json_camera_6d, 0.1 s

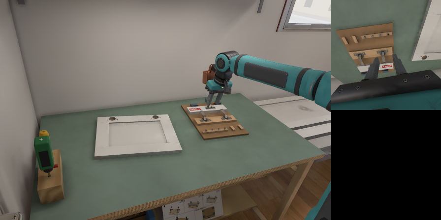R 231 -38 1118, -15 74 65, -92 13 -36, 38. Base. Camera 1512, 8 -86 -50
{"arm": {"position": [0.231, -0.038, 1.118], "rotation": [0.358, 0.656, -0.664, -0.922, 0.135, -0.364], "gripper": 0.038}, "base": [0.000, 0.000, 0.000]}

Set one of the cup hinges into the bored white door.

{"arm": {"position": [0.227, -0.020, 1.173], "rotation": [0.261, 0.793, -0.550, -0.946, 0.098, -0.308], "gripper": 0.036}, "base": [0.000, 0.000, 0.000]}
